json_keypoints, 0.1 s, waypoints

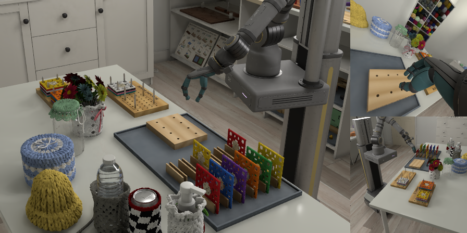R 411 227 146, 21 14 -97, 88 -45 13, 19, tips 13 23 105, 18 56 106, 3 55 105. Base. Camera 867 1645 828, -24 -86 -45, -96 26 1
{"arm": {"points": [385.7, 210.9, 261.7, 393.6, 236.3, 143.1, 428.4, 218.5, 148.1], "thumb": [12.9, 23.4, 105.0], "index": [18.0, 55.5, 105.5], "middle": [3.5, 55.3, 105.5]}, "base": [0.0, 0.0, 0.000]}

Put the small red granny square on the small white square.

{"arm": {"points": [351.2, 284.8, 266.4, 355.5, 292.9, 145.1, 394.5, 292.8, 153.0], "thumb": [13.0, 23.1, 105.1], "index": [18.0, 56.0, 105.6], "middle": [3.5, 55.4, 105.4]}, "base": [0.1, -0.5, 0.000]}
